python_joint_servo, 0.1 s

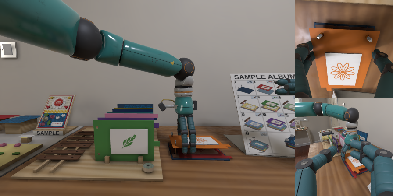R joints 88 24 -5 33 114 -96 6, 632 -17 213, -21 98 0, 98 21 0, 26, tips 0 -22 145, 12 21 146, -12 21 147. L joints 105 56 -83 70 -84 77 70, 626 227 36, 2 -3 -100, 83 56 0, 109, tips 0 64 147, 12 -62 148, -12 -62 148. Torso joints 401. Base. Head 36 4. Camera 172 53 213, 81 58 -8, 58 -81 0
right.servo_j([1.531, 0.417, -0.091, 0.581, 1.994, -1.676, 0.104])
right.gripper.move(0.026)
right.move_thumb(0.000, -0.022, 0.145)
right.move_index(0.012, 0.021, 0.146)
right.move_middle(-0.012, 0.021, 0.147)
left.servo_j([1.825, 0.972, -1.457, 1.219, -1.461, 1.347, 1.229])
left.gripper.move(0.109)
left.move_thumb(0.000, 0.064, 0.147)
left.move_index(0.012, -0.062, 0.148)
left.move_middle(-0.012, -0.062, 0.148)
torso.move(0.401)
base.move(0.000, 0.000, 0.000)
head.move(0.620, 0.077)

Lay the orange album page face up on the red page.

right.servo_j([1.530, 0.417, -0.090, 0.583, 1.994, -1.676, 0.105])
right.move_thumb(0.000, -0.022, 0.146)
left.servo_j([1.804, 0.961, -1.461, 1.210, -1.471, 1.326, 1.227])
left.gripper.move(0.094)
left.move_thumb(0.000, 0.033, 0.148)
left.move_index(0.012, -0.039, 0.150)
left.move_middle(-0.012, -0.039, 0.150)
